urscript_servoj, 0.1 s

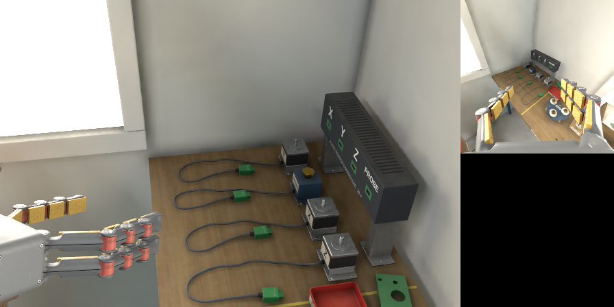R joints 48 2 34 117 69 73 19, 453 -99 399, 55 72 -42, 82 -55 15, 108. Torso joints 414. Camera 580 -515 812, 1 79 -61, 100 -1 1
servoj([0.8388, 0.0266, 0.5999, 2.0366, 1.2068, 1.2659, 0.3255])
rq_move(47)
set_torso([0.414])

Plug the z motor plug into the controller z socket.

servoj([0.6782, 0.0418, 0.5303, 1.9439, 1.0171, 1.2032, 0.3869])
rq_move(124)
